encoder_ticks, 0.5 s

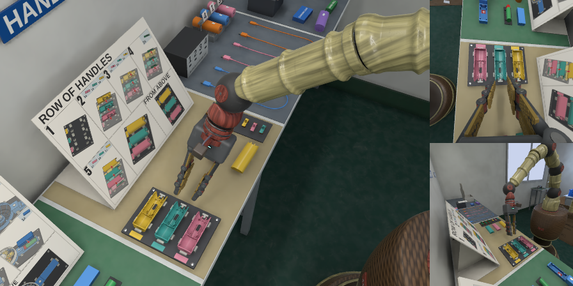R joints 15 17 29 87 37 41 60, 682 -57 76, 28 33 -90, 95 -25 21, 29. Torso joints 109. Camera 536 403 864, 11 -61 -79, -98 -21 2
2216,2244,2373,3037,2467,2519,2735,29,109

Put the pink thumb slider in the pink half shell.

2308,2139,2417,3132,2427,2361,2619,15,109
